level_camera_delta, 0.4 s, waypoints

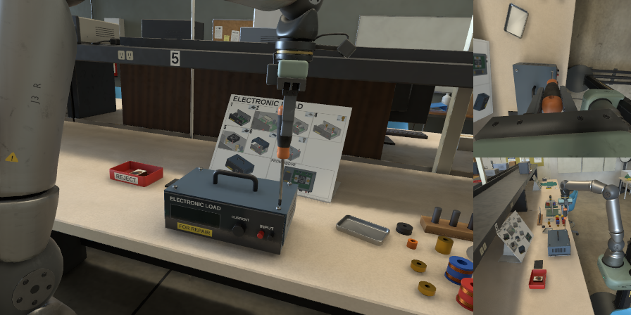R 102 118 576, 1 100 0, -18 0 -98, 31. Base. Camera 388, 2 30 95, 100 -6 0

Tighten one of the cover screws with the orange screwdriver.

R499500501499390500490 B500500500
